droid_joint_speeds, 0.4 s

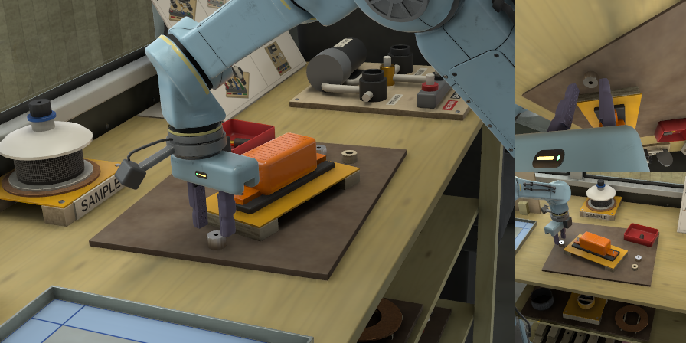R joints -35 34 -47 98 9 71 62, 567 24 904, 0 0 -100, 97 -24 0, 33. Torso joints 395. Camera 97 807 1331, 42 -83 -38, -90 -43 -6

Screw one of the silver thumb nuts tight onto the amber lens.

[-0.01, 0.03, 0.00, 0.09, 0.12, -0.14, -0.02, 0.54, -0.002]
